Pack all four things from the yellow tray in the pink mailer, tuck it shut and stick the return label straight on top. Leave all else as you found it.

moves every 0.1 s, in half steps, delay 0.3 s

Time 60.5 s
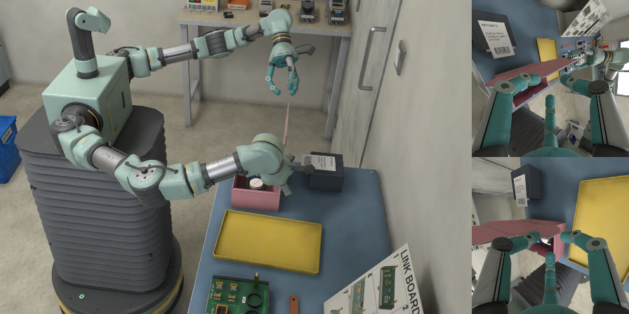C538 R537713495526579556443559443038t500473647i523514646m477513646e454687457 L545685568508561422523422441038t500527647i524487646m477486646e488684647

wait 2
L498512484500500498500
L500528467501500498500
L501540452501500498500
L504542451
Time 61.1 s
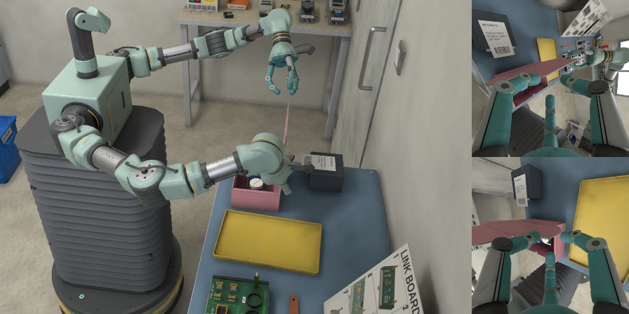C538 R537713495526579556443559443038t500473647i523514646m477513646e454687457 L544685568508561422523422441038t500527647i524487646m477486646e488685647

L504538451
L501534456
L499520471
hold
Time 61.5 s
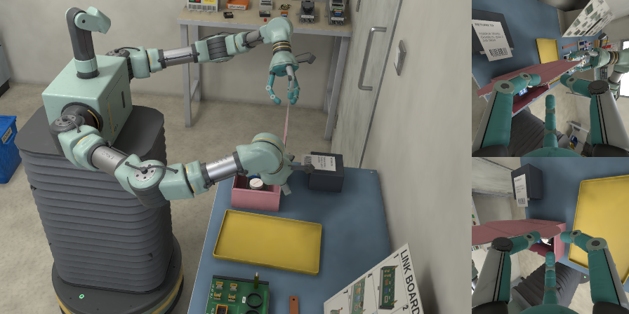C538 R537714495526579556443559443038t500473647i523514646m477513646e454687457 L545692560509562422522422441038t500527647i524487646m477486646e490689642

hold
hold
hold
hold
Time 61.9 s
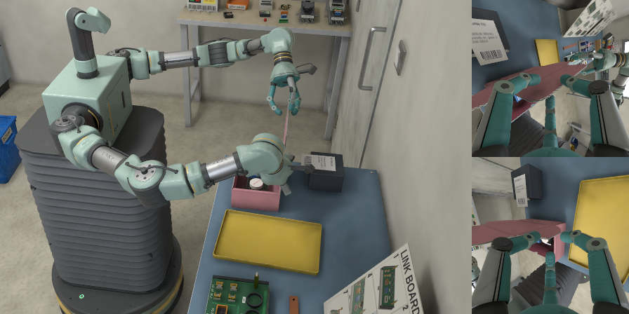C538 R537713495526579556443559443038t500473647i523514646m477513646e454687457 L546696556509562422522422441038t500527647i524487646m477486646e490691640

Lt500495500i496502500m504502500
L496498501
Lt500495500m504503500
Lt500495500i496502500m504503500
Lt500495500i496502500m504503500
Lt500495500i496502500m504502500
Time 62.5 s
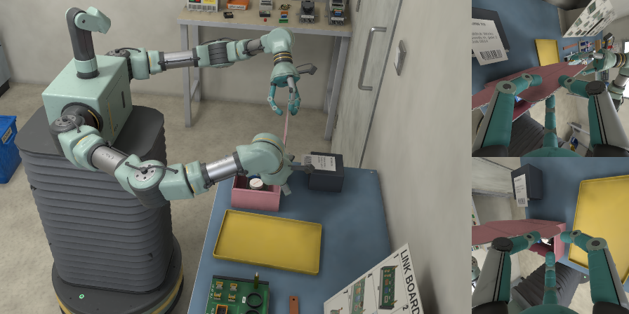C538 R537713495526579556443559443038t500473647i523514646m477513646e454687457 L546696555509562422522422441030t500522647i520488646m480488647e490691640

Lt500495500i496502500m504502500
Lt500495500i496502500m504502500
Lt500495500i496502500m504502500
Lt500495500i496502500m505503500
